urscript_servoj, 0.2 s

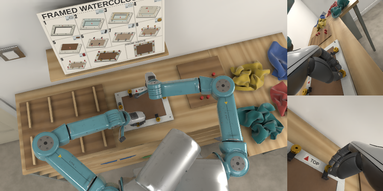R joints 108 17 -103 96 56 -80 95, 586 -43 873, 0 0 -100, 98 -17 0, 5, tips 15 37 125, 24 57 126, 7 57 126. L joints 117 43 -113 127 85 -37 8, 407 63 873, 0 0 -100, -22 97 0, 5, tips 15 -37 125, 24 -57 125, 6 -57 125. Torso joints 204. Base. Camera 65 119 2159, 35 -9 -93, -25 -97 0
servoj([1.8847, 0.2948, -1.7897, 1.6736, 0.9793, -1.3923, 1.6644]) # right
rq_move(241) # right
set_thumb([0.015, 0.037, 0.125]) # right
set_index([0.024, 0.057, 0.126]) # right
set_middle([0.007, 0.057, 0.126]) # right
servoj([2.0434, 0.7544, -1.9716, 2.2242, 1.4864, -0.6431, 0.1413]) # left
rq_move(241) # left
set_thumb([0.015, -0.037, 0.125]) # left
set_index([0.024, -0.057, 0.125]) # left
set_middle([0.006, -0.057, 0.125]) # left
set_torso([0.204])
set_base([0.000, 0.000, 0.0000])

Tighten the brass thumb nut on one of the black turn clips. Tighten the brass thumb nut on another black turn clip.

servoj([1.8900, 0.3985, -1.7975, 1.7297, 0.9812, -1.1678, 1.3720]) # right
rq_move(240) # right
set_thumb([0.015, 0.037, 0.124]) # right
servoj([1.9548, 0.7657, -1.8735, 2.3421, 1.0871, -0.8339, 0.7506]) # left
rq_move(242) # left
set_index([0.024, -0.057, 0.126]) # left
set_middle([0.007, -0.057, 0.126]) # left
